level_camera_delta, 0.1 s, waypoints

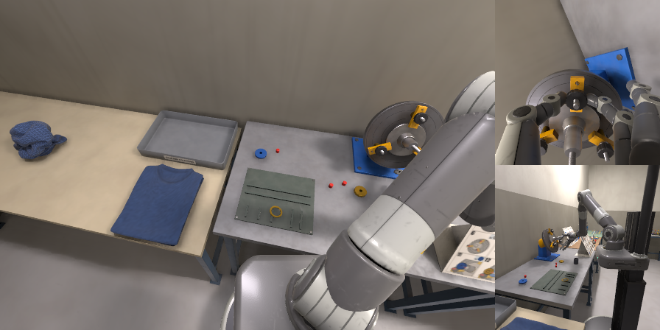R 658 652 502, 19 43 88, -55 79 -27, 32, tips 0 -31 175, 30 95 176, 0 25 177, -30 98 175. Base. Head 0 54. Camera 1694, 0 81 59, 100 0 0

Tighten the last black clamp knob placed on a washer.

R500500500500500501486t500525491i500500500m500466485r500498500 B501500499
